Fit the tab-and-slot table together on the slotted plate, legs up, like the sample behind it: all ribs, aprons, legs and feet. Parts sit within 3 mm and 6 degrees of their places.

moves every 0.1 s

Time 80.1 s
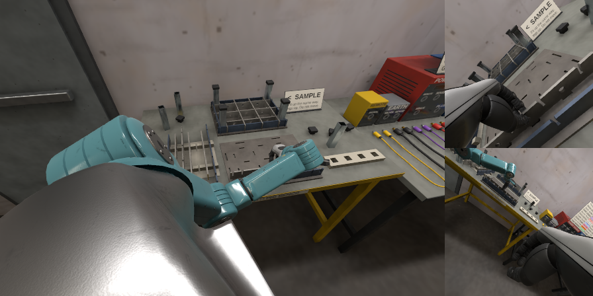C544 R633596213500600501501499600013t515533624i521561625m505560625e592536132 L552638368494600506523508403000t516460624i522446625m504444625e496608309 E562544

L500502500
L500503500
hold
hold
hold
L500499499
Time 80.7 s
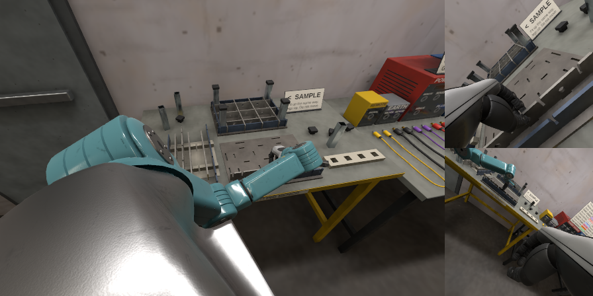C544 R633596213500600501501499600013t515533624i521561625m505560625e592536132 L552640369494600506523508403000t516460624i522446625m504445625e496608309 E562544

L500500499
L500501500499500499500
L500503500t503483494i498511496m500506497
Lt501494498i499504499m500502499
Lt500501500i500499500m500499500
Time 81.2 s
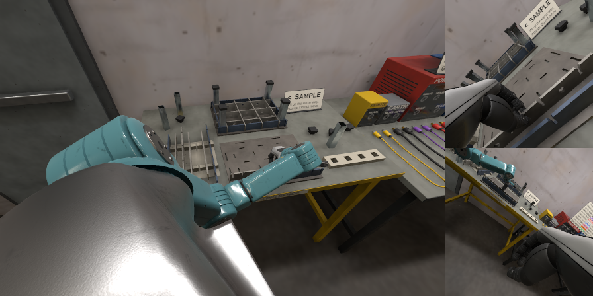C544 R633595213500600501501499600013t515533624i521561625m505560625e592536133 L552640369495600506523507403000t515460625i522446625m504444625e496608309 E562544

Lt500501500m500499500
Lt500502500i500498500m500498500
Lt500502500i500498500m500497500
Lt500504500i501496500m500496500
Lm500498500
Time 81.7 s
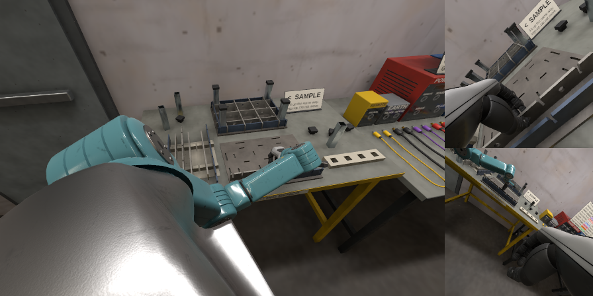C544 R633596213500600501501499600013t515533624i521561625m505560625e592536133 L552641369495600506523507403009t515465625i523441625m504440625e495608309 E562544

Lt500503500i499498500
hold
Li499499500
Li499499500
L500499500
L500493500
L498487501500501500500
